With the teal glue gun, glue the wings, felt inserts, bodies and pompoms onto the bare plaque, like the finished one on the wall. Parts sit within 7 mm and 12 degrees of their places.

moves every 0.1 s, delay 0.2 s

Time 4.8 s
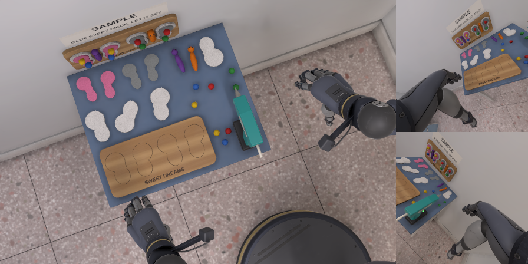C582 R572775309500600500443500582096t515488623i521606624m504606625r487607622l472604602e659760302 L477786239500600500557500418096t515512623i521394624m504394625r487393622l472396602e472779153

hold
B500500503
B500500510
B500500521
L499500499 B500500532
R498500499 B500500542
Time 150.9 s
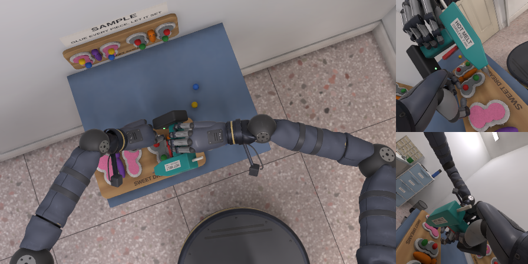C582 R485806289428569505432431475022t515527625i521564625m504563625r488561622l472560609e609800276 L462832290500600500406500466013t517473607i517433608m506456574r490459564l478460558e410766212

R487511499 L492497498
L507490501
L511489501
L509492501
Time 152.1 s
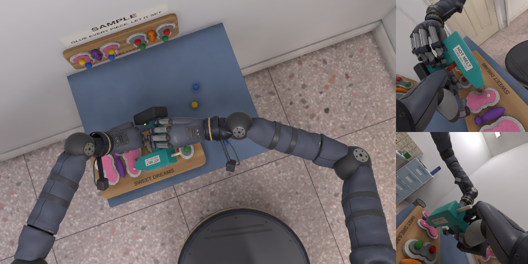C582 R477811291428569506432431475022t515527625i521564625m504563625r488561622l472560609e604802275 L457830288500600500406500465012t517473607i518435608m506456574r490459566l479461560e410766209

R544474500e542484501 L531493502i500501500e503493512
R548478497e544489495 L546493504
R549482496e544494490 L552497504
R549483495e544494487 L553499504
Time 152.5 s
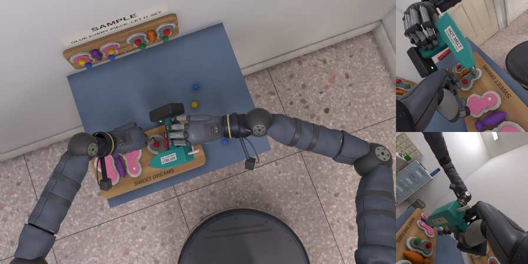C582 R493801292428569506432431475022t515527625i521564625m504563625r488561622l472560609e621797275 L464829289500600500406500466014t517473607i517432608m506456574r490459566l479461560e411764214

R549484494500500500500e543494484 L553500505
R549484494e541495481 L553499505
R549485494e539495479 L553500504
R549485495e538494477 L553500504
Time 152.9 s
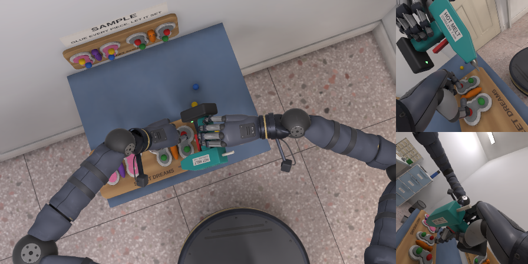C582 R511795290428569507432431475022t515527625i521564625m504563625r488562622l472560609e635794270 L484828291500600500406500466013t517473607i517433608m506456574r490459566l479461560e415763223

R548485495e536493475 L552501505
R545486495e532493475 L549509504
R538487496 L544518503
R522492497 L531525502
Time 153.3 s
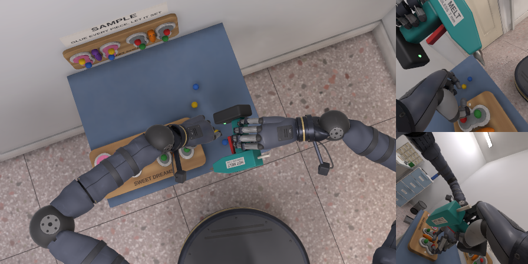C582 R535788288428569507432431475022t515527625i521564625m504563625r488562622l472560609e655791258 L510829293500600500406500466013t517473607i517433608m506456574r490459566l479461560e428760242

R507497499 L516526502
L505517501
L501505500
hold
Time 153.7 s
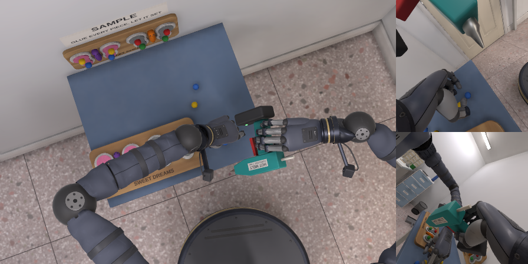C582 R543786287428569507432431475022t515527625i521564625m504563625r488561622l472560609e659790254 L522839294500600500406500466013t517473607i517433608m506456574r490459566l479461560e435765249

hold
hold
L499500500
hold
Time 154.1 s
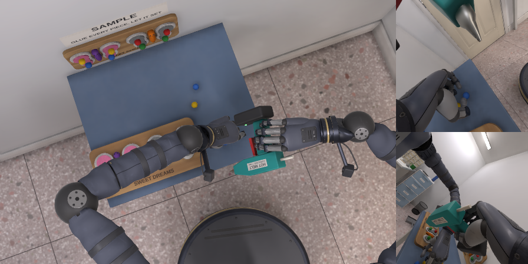C582 R543786287428569506432431475022t515527625i521564625m504563625r488561622l472560609e659790254 L522840294500600500406500466013t517473607i517433608m506456574r490459566l479461560e435765249

L499500500
hold
hold
hold
L500507499
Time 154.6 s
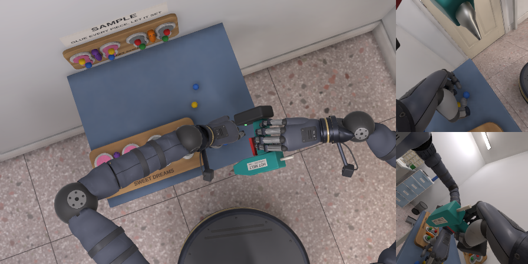C582 R543786287428569506432431475022t515527625i521564625m504563625r488561622l472560609e659790254 L522840294500600500406500466013t517473607i517433608m506456574r490459566l479461560e435765249

L500514499t500496500i500504500
L500512499t500495500i500505500
L500505500
Li501505500
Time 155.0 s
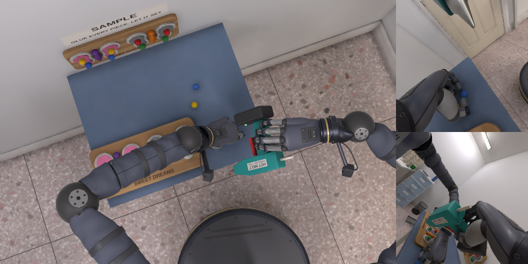C582 R543786287428569506432431475022t515527625i521564625m504563625r488561622l472560609e659790254 L522844294500600500406500466009t517470607i518436608m506456574r490459566l479461560e435767250

Li501505500
Lt500499500i501505500
Lt500502499i500501499
Lt500499498i500502498m500500499r500500498l500499498
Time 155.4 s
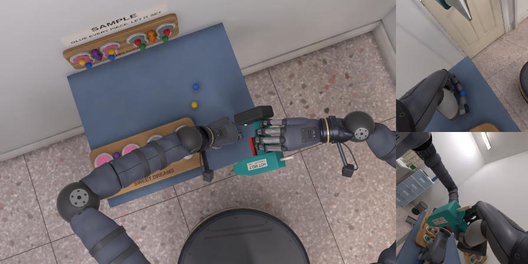C582 R543786287428569506432431475022t515527625i521564625m504563625r488561622l472560609e659790254 L522844294500600500406500466005t517468607i518441608m506456574r490459566l479461560e435767250

Rl502499500 Lt501496498i501503498m500500497r500500497l500500497
L501500499l501500497
Lt501496499i501504499m500500497r500500497l501500497
Lt500496498i500505498m500500497r500500497
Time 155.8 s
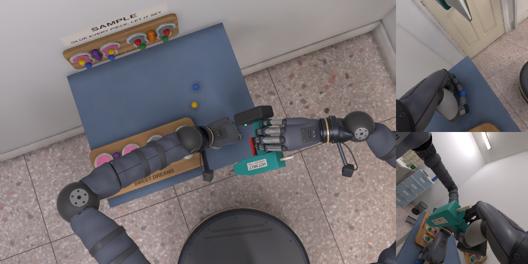C582 R543786287428569506432431475022t515527625i521564625m504563625r488562622l472560609e659790254 L522844294500600500406500466004t518468606i519441608m506456571r490460564l479461558e435767250

Lm500500497l500500497
Li500505498m500500497r500500497
hold
Rt500534486l500498499 L500495499i501505498m500500497r499500497l500499498
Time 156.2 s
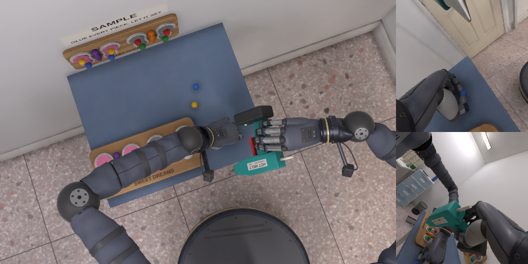C582 R543786287428569506432431475022t515527625i521564625m504563625r488562622l473560609e659790254 L522844294500600500406500466003t518467606i518441608m506456568r491460561l479461555e435767250

L500488499
R495501501e500500501 L498477499e497486497
R485505504e490504509 L495466498t500497499m500499498r500499498l500499499e493480493
R478508506e483507514 L484466496
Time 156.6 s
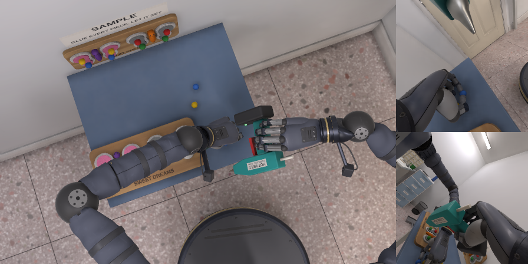C582 R542786287428569506432431475022t516527625i521564625m504563625r488561622l472560608e658790255 L522839294500600500406500466002t518466606i518442608m506456565r490460558l479460553e434764249

R476509507e482507514 L469477491
R476508506e482506513 L458488488t500496499i501506498m500500499r500499499l500499499
R476508505e481506513 L454496486
R477508506e482505512 L454499486
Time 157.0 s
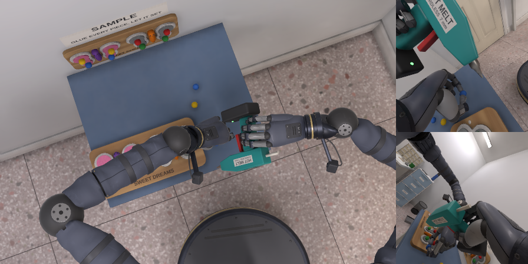C582 R532790290428569506432431475022t516527624i521564626m504563625r488561622l472560608e650793261 L510829291500600500406500465002t518466606i518442608m506455563r490459557l478459552e425760239

R478509507e482505511 L454500486i501505497r500498499
R477509506e481505511 L454500486
R477508506e480505510 L453501486
R477508506e480505509 L453500486
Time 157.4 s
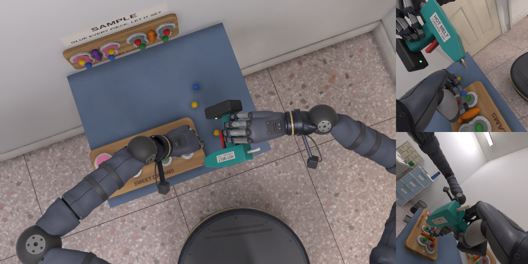C582 R522795293428569506432431475022t516527624i521564626m504563625r488561622l472560608e642796266 L490828285500600500406501465002t518466607i519443608m506455563r490457556l478458551e414762222

R477509506e480505509 L454500486500501501500
R477509506i500483494m500493498l499499500 L455502487
R478508507 L455505487
R478508507 L461512488
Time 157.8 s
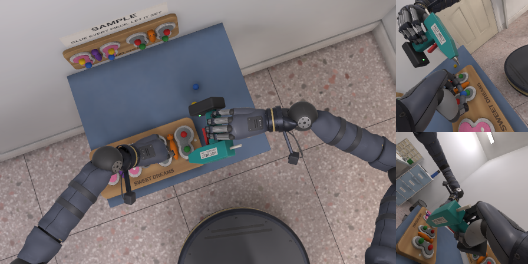C582 R511799296428569506432431475022t516527624i521564626m504563625r488561622l472560608e632798270 L469829279500600501406500466002t518466607i519443608m506455563r490457556l478458551e409764206

R477509506 L472520491
R482506504 L483518496
R492502502
Rt499533487l501500500 L500501499
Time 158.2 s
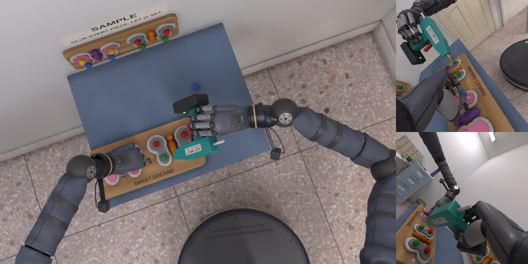C582 R501803298428569506432431475022t516527625i522564626m504563625r488562622l471560609e623801273 L456836275500600500406500466002t518466607i519443608m506455563r490457556l478458551e407766198

hold
hold
hold
Ri498484495m500493497l500498500 L500505500
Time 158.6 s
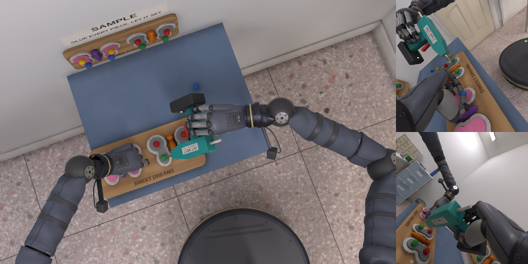C582 R501803298428569506432431475022t516527625i522564626m504563626r488562622l472561609e623801273 L456836275500600500406500466002t518466607i519443608m506455563r490457556l478458551e407766198

L501509500t500496498i501503498
L502508500t500499499i500501499
Ri500483494l500499500 L501503500500500499500t500501500i500499500
L500501500t500503500i499498500
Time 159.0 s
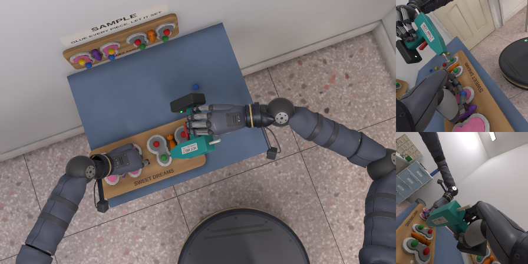C582 R501803298428569506432431475022t516527625i521565626m504563625r488562622l472560609e623801273 L456838275500600500406500466002t518466606i519443608m506455563r490457556l478458551e407767199

Lt500504501i500497500
Lt500505502i500496500
Lt499505501i499493500m500501505r500502504l500501504
Lt500502499m500502507l500501503
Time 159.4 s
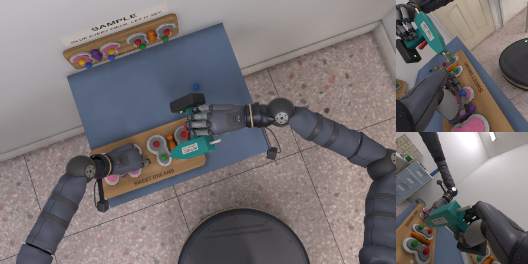C582 R501803298428569506432431475022t516527625i522564626m504563625r488562622l472560609e623801273 L456839275501600500406501466007t518470607i518440608m506455563r490457556l478458551e407767199

Lm500501509r500502507l501502506
L501498500t500499499m500500506r500501504l500501503
L500489500m500499504r500500504l500500503
R499499500 L500481502t500501500i500499500r500500502l500500502
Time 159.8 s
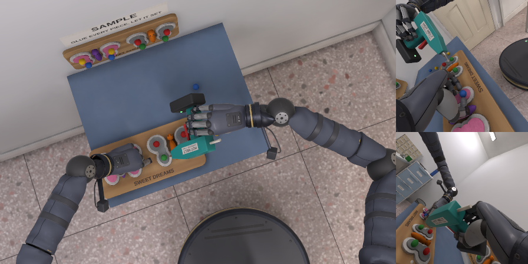C582 R501803298428569506432431475022t516527625i522564626m504563625r488562622l472560609e623801273 L456839275501600500406501466012t518473606i517434608m506457571r490459561l478460556e407767199

R486499503 L498482514t500501500r500500502e501494511
R473500507 L495487528m500500501r500500502e504494525
R466502509500501501500 L493494536l501500501
R465505508e467500506 L493499537r500501501
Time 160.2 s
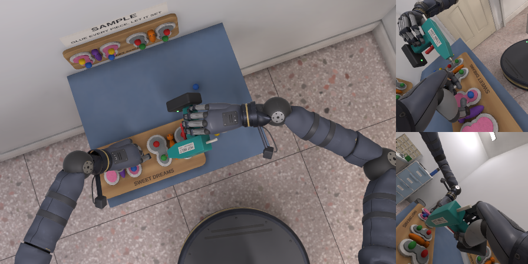C582 R495803300428569506432431475022t516527625i522564626m504563625r488562622l472560609e617800274 L455832281500600500406500467013t517473606i517433608m506456574r490459565l478460558e408765204

R467507505e467501504 L495503536500499501500r500501501
R469510502e468504500 L496504532
R472514500e471508496 L497503519
R477516498e476509495 L500500506
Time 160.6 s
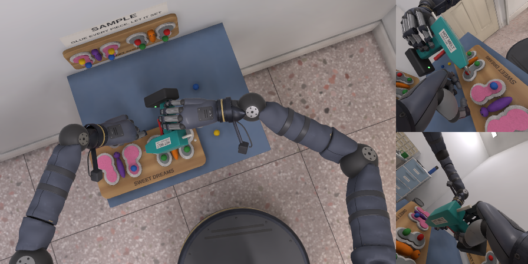C582 R480807303428569506432431476022t516527625i522564626m504563625r488562622l472560609e602801275 L453833297500600500406500466013t517473606i517433608m506456574r490460566l479460559e412765218

R487510497e487506496 L506494500
R496502498e496502499 L512488501
L511489501500500500500
L508493501
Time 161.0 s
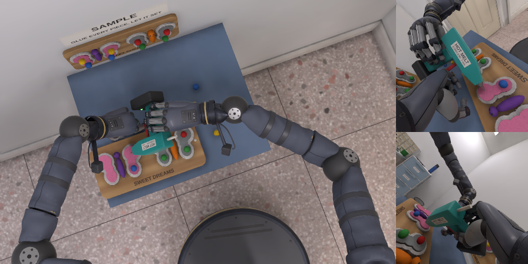C582 R473812302427569507432431476022t516527625i522564625m504563625r488562622l472560609e595804274 L454831299500600500406500465013t517473606i517434608m506456574r490460566l479460559e413765219

L505495501i500498500
hold
R499500498 Ll500501501
Li500497500
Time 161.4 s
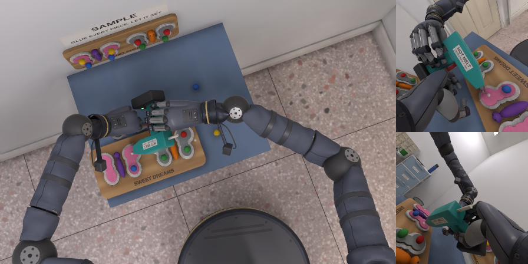C582 R474812302427568507432431476022t516526625i522564625m504563625r488562622l472560609e596804274 L455830299500600499406500465012t517473606i517435608m507456574r490460566l479460559e413765220

R501499499 L502497499
R512489500 L497500498i500496500
R525479502 L494502497
R535474502e533488505 L510498498
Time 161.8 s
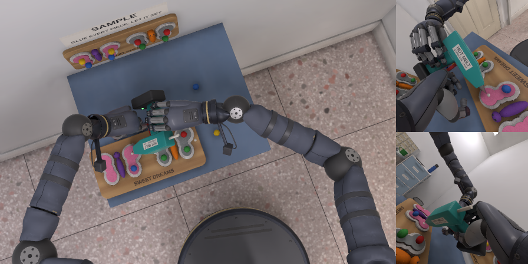C582 R476810302427568507432431476022t516526625i522564625m504563625r488562622l472560609e598803275 L455830299500600500406500465013t517473606i518433608m506456574r490460566l479461560e413765219

R541475501e539487503 L531493500i500501500
R544478499e541490499 L544493502
R545481497e541493496 L548497502i500502500
R545483496e540495493 L549499501e510495519
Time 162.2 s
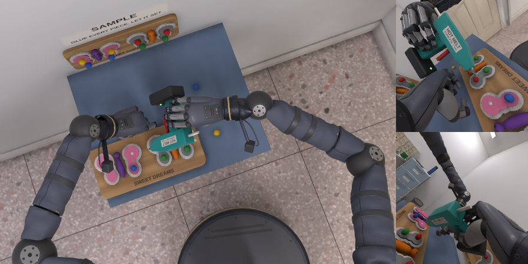C582 R492800303427568507432431476022t516526625i522564625m504563625r488562622l472560609e614798276 L465829299500600500406500466014t517473606i518432608m506456574r490460566l479461560e414764222

R545484496i498484494m501492497l501499499e539495490 L549499501e512494521
R545484496500500501500e538494488 L549500501e514494523
R545485496 L549500501e516494524
R545485496 L549500501e519495526
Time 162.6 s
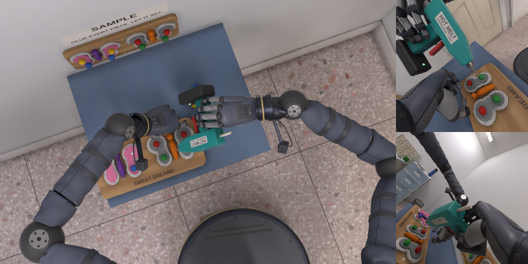C582 R512793302427568507432430476022t516527625i521564625m504563625r488561622l472560609e631796272 L486829300500600500406500466013t517473606i518433608m506456574r490460566l479461560e420761232

R544485496 L549501501e521494526
R542485496 L546509501e522499526
R537487496 L540518501e522503524
R522491498 L528525501e520507520
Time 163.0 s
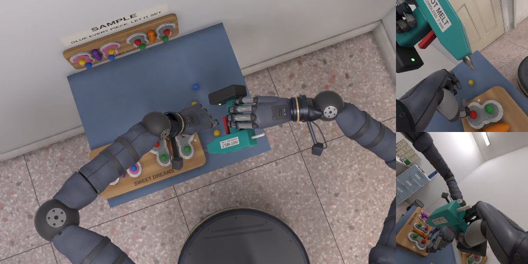C582 R531788300427568507433430476022t516527625i521564625m504563625r488561622l472560609e646793264 L508830301500600499406499466013t517473606i518433608m506456574r490460566l479461560e429759243

L516527500
L506516500
hold
hold
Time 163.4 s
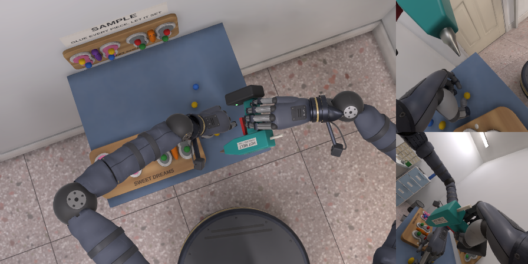C582 R537786300427568507433430476022t516527625i521564625m504563625r488561622l472560609e650792262 L516840301500600499406500466013t517473606i518433608m506456574r490460566l479461560e435763249

L500499499
L500500500
hold
hold
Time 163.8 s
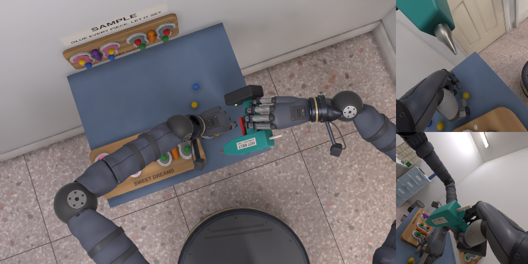C582 R537786300427568507433430476022t516527625i521564625m504563625r488561622l472560609e649792262 L516840301500600500406500466013t517473606i518433608m506456574r490460566l479461560e435763249

L500500500
hold
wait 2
L499507499
Rt498533487i500483494m500492496l499499500 L499513499t500496500i500504500
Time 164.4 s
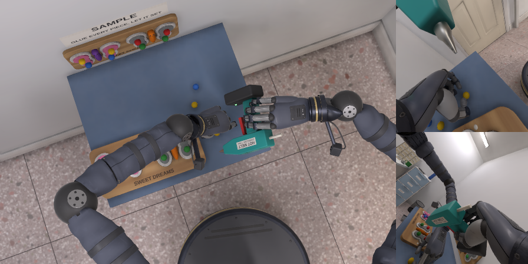C582 R536786300427568507433430476022t516527625i521564625m504563625r488561622l472560609e649792262 L516840301500600500406500466013t517473606i518433608m506456574r490460566l479461560e435763249

L500511499i500505500
Lt500496500i500505500
L500501499t500497500i501505500
L500500499i501505500
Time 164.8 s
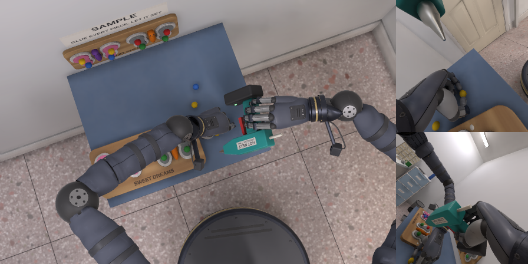C582 R536786300427568507433430476022t516527625i521564625m504563625r488561622l471560609e649792262 L516844301500600500406500466008t518470606i518437608m507456574r490460566l479461560e435765250

Lt500498500i501505500
Lt500501499i500501499
Lt500498498i500502498m500500498r500500498l500499498
Lt500497498i500503498m500500497r500500497l501500497
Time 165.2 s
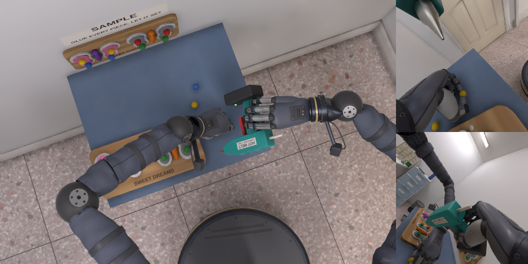C582 R536786300427568507433430476022t516527625i521564625m504563625r488561622l471560609e649792262 L516844301500600500406500466005t517469607i519441608m507456574r490460566l479461560e435765250

Lm500500497
Lt501496499i501505498m500500497r500500497l501499497
L501499499i501506498m500500497r500500497l501500497
Lm500500497
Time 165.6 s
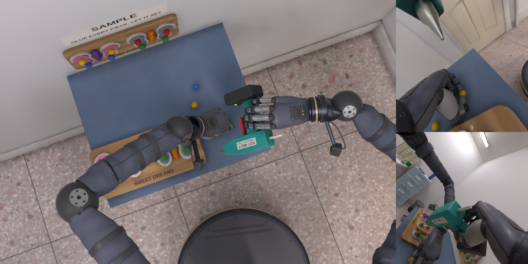C582 R536786300427568507433430476022t516527625i521564625m504563625r488561622l471560609e649792262 L516844301500600500406500466003t518467606i518441608m507456571r490460563l479461557e435765250

Lt500496498m500500497r500500497l500500498
hold
L500496500m500500497r500500497l500500498
L500488500
